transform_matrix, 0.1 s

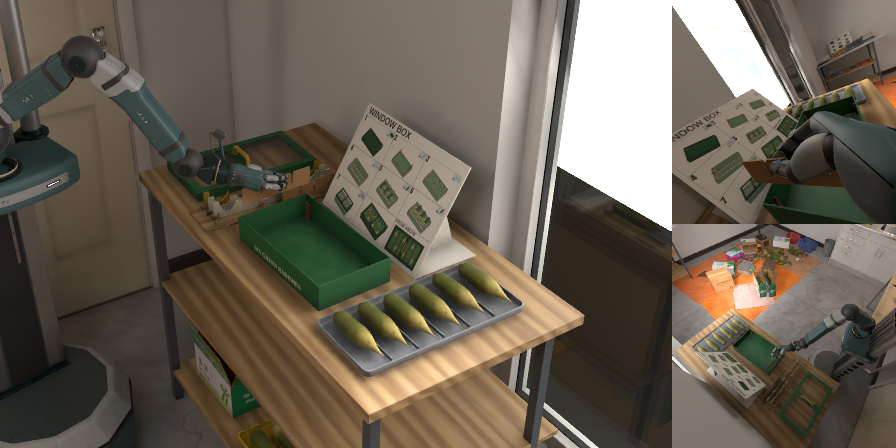R 570 516 1015, 15 93 -33, 99 -15 0, 0, tips 16 41 124, 21 54 124, 5 53 124. Base. Camera 2164 -839 2199, -61 59 -54, 70 72 0
matrix: 0.047 0.988 0.147 0.570 0.325 -0.154 0.933 0.516 0.944 0.004 -0.328 1.015; gripper: 0.000; thumb: 0.016 0.041 0.124; index: 0.021 0.054 0.124; middle: 0.005 0.053 0.124
base: 0.000 0.000 0.000

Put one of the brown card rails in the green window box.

matrix: 0.053 0.988 0.145 0.570 0.343 -0.154 0.927 0.515 0.938 0.001 -0.347 1.005; thumb: 0.017 0.053 0.119; index: 0.021 0.047 0.122; middle: 0.005 0.047 0.121
